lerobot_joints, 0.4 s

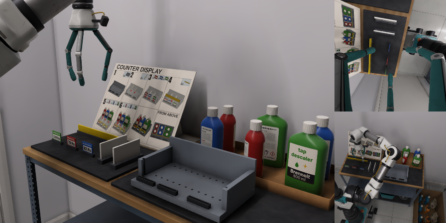R joints 137 25 -113 97 -54 83 82, 467 -8 1068, 0 1 -100, -94 33 0, 94, tips 0 -53 200, 47 27 200, -47 27 200. Torso joints 267. Base. Camera -121 -872 1232, 72 65 -26, 67 -74 0
{"j1.pos": 137.1, "j2.pos": 25.4, "j3.pos": -113.0, "j4.pos": 97.3, "j5.pos": -54.1, "j6.pos": 83.4, "j7.pos": 81.6, "grip.pos": 54, "thumb_x.pos": 0.0, "thumb_y.pos": -52.8, "thumb_z.pos": 199.8, "index_x.pos": 46.7, "index_y.pos": 27.1, "index_z.pos": 199.8, "middle_x.pos": -46.8, "middle_y.pos": 27.3, "middle_z.pos": 199.8, "t1.pos": 267.3, "forward.pos": 0.0, "left.pos": 0.0, "turn_left.pos": 0.0}

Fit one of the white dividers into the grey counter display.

{"j1.pos": 130.3, "j2.pos": 31.5, "j3.pos": -111.1, "j4.pos": 100.6, "j5.pos": -62.2, "j6.pos": 83.4, "j7.pos": 46.4, "grip.pos": 33, "thumb_x.pos": 0.0, "thumb_y.pos": -33.1, "thumb_z.pos": 199.8, "index_x.pos": 29.2, "index_y.pos": 17.1, "index_z.pos": 199.8, "middle_x.pos": -30.4, "middle_y.pos": 17.3, "middle_z.pos": 199.8, "t1.pos": 267.0, "forward.pos": 0.0, "left.pos": 0.0, "turn_left.pos": 0.0}
